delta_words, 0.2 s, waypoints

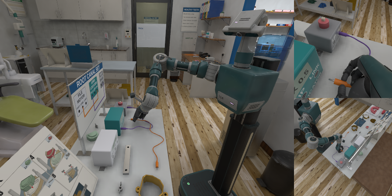R -77 547 798, -47 87 -16, 2 20 98, 1, tips 18 35 106, 20 56 108, 7 45 63, -10 43 56, -22 42 51. Base. Camera 1424, 1 43 90, 100 -2 0

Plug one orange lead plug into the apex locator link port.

R left 2 down 1 near 2 tipaway 0 close 1t502510495i501490494m500500500r500499500l501499501 B500500500
